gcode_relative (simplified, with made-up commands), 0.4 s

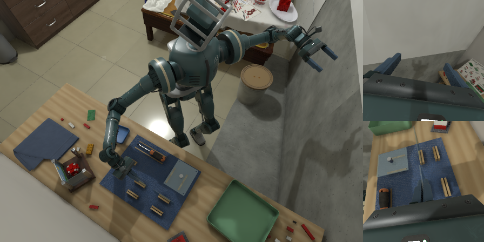R 376 -542 119, 62 35 -70, 49 -87 0, 2. L 441 451 523, 98 16 -13, 16 -99 1, 110. Base. Camera 756 -500 1308, -42 24 -88, 49 87 1

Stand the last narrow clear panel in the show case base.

T1 G91 G1 X-16.4 Y-16.5 Z50.5 A-0.1 B0.1 C-6.9 S0.3
